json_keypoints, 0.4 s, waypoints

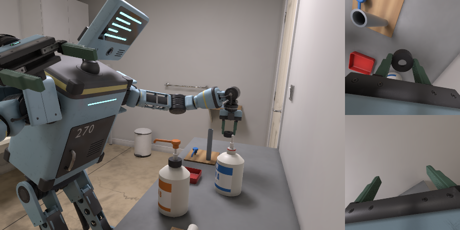R 438 -448 1315, 99 0 -12, -5 -92 -39, 110. L 570 506 981, -1 1 -100, 97 24 -1, 47. Base. Camera 753 -753 1329, -37 91 -21, 92 38 4
{"right": {"points": [318.8, -448.0, 1329.9, 441.3, -388.7, 1340.5, 434.5, -508.2, 1289.8]}, "left": {"points": [571.0, 504.8, 1101.2, 602.4, 514.3, 980.9, 536.9, 498.3, 981.5]}, "base": [0.0, 0.0, 0.000]}

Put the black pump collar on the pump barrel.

{"right": {"points": [319.0, -448.1, 1329.6, 441.5, -388.8, 1340.1, 434.7, -508.3, 1289.4]}, "left": {"points": [601.9, 372.0, 1153.0, 626.4, 384.2, 1032.9, 575.5, 362.0, 1033.1]}, "base": [0.0, 0.1, 0.000]}
